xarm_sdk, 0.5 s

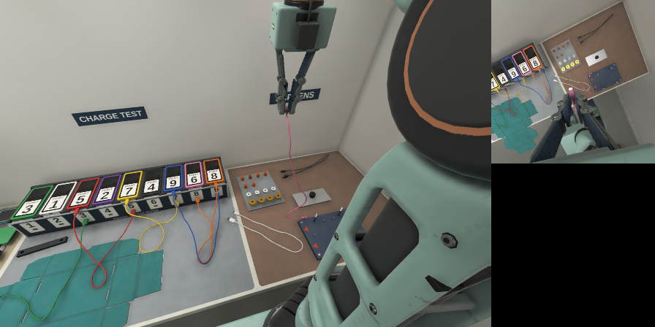R 399 -86 506, 9 -2 -100, -17 -98 1, 11. Base. Camera 2 114 698, 73 -19 -65, -25 -97 0
arm.set_servo_cartesian([399.2, -86.5, 505.6, 179.5, -5.1, -9.9])
arm.set_gripper_position(70)
base.move(0.0, 0.0, 0.0)

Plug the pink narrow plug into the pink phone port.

arm.set_servo_cartesian([352.6, 24.4, 364.4, 179.7, 0.0, -2.5])
arm.set_gripper_position(3)
base.move(0.1, 0.0, 0.0)
